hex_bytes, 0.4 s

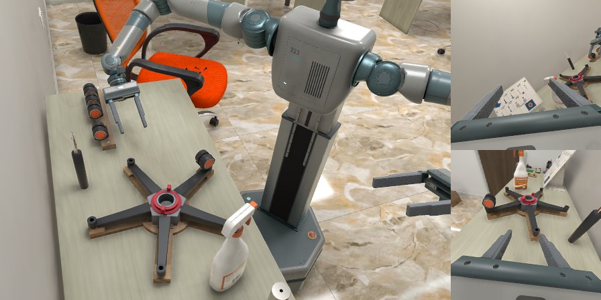R -252 957 1104, 40 56 -73, -89 5 -45, 76. L 432 626 555, -99 7 -15, -11 41 90, 128. Base. Camera 1092, 6 68 73, 100 -9 0

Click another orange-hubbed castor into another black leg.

62AB4856075D8358A5683800800800800800800000800800800
